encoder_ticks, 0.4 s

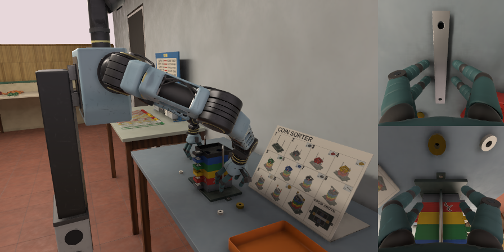R joints 66 44 -101 82 -78 43 28, 475 -146 77, 1 45 -89, -100 2 0, 75, tips 19 -46 131, 19 45 131, -19 46 131, -19 -45 131. L joints 60 23 -96 23 -85 58 -2, 560 344 16, 0 0 -100, 100 -3 0, 41, tips 19 29 131, 19 -29 131, -19 -29 131, -19 29 131. Torso joints 879. Base. Camera -83 -973 567, 41 88 -25, 90 -43 -2
2795,2550,893,2986,1157,2542,2370,75,19,-46,131,19,45,131,-19,46,131,-19,-45,131,2736,2307,960,2308,1084,2711,2029,41,19,29,131,19,-29,131,-19,-29,131,-19,29,131,879,0,0,2048

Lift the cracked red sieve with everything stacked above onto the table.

2796,2548,891,2990,1151,2538,2385,75,19,-46,131,19,46,131,-19,46,131,-19,-45,131,2813,2477,914,2696,1037,2719,2251,75,19,46,131,19,-46,131,-19,-46,131,-19,45,131,879,0,0,2048
